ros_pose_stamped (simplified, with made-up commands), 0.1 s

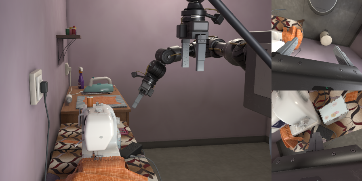R 457 -604 981, 54 11 -83, -18 -95 -24, 0. L 386 -20 1225, 0 0 -100, 0 100 0, 110. Camera 689 804 1293, -16 -97 -16, -99 17 0
right_pose: {position: {x: 0.4572, y: -0.6045, z: 0.9811}, orientation: {x: -0.949, y: 0.121, z: -0.274, w: 0.094}}
right_gripper: {position: 0.0000}
left_pose: {position: {x: 0.3857, y: -0.0203, z: 1.2247}, orientation: {x: 0.000, y: -1.000, z: 0.000, w: 0.000}}
left_gripper: {position: 0.1100}

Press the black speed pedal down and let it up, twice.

right_pose: {position: {x: 0.4455, y: -0.6139, z: 0.9235}, orientation: {x: -0.939, y: 0.239, z: -0.228, w: 0.100}}
left_pose: {position: {x: 0.3866, y: -0.0205, z: 1.2244}, orientation: {x: 0.000, y: -1.000, z: 0.000, w: 0.000}}
